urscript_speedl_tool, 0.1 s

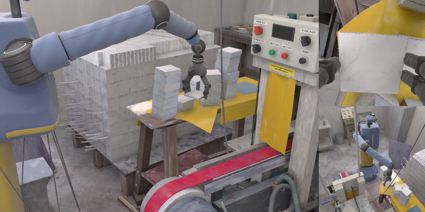R 203 709 1872, -1 100 0, -77 -1 64, 94, tips 0 -60 177, 15 57 178, -15 57 178. Base. Camera 1655, 0 39 92, 100 1 0

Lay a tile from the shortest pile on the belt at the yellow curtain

speedl(in_tool([0.155, -0.188, 0.014, 0.00, 0.00, 0.00]), a=5)
rq_move(122)
set_thumb([0.000, 0.000, 0.000])
set_index([0.000, 0.000, 0.000])
set_middle([0.000, 0.000, 0.000])
set_base([0.000, 0.000, 0.00])
